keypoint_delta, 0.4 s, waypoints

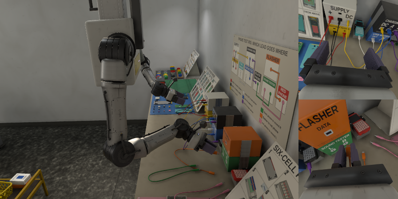R 254 581 802, 80 44 -40, -45 0 -89, 15. L 183 513 1264, 90 43 -6, -7 0 -100, 94. Base. Camera 681, -2 37 93, 100 6 0

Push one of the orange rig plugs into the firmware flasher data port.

R492471482509500551533500574 L500500500500500500500500500 B500500500
